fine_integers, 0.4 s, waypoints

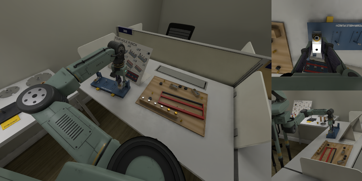R 677 213 92, 1 0 -100, 23 97 0, 26. Base. Head 12 48. Camera 233 16 543, 65 14 -74, 21 -98 0
67737,21264,9243,3680,31149,15,2571,0,0,0,2079,8379

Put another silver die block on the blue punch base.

67730,21358,8766,3549,31246,-22,1683,8,24,3,2074,8380
